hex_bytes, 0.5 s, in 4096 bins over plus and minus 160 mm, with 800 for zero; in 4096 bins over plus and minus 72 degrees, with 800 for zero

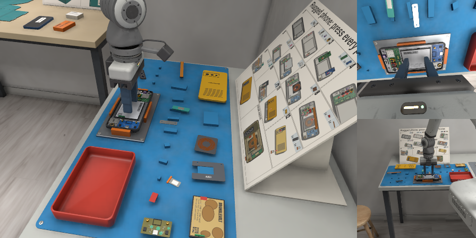R -99 363 497, -1 100 -1, -14 -1 -99, 38. Camera 407, 3 64 77, 100 -5 0

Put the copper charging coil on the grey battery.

CF99C67738027FB854729
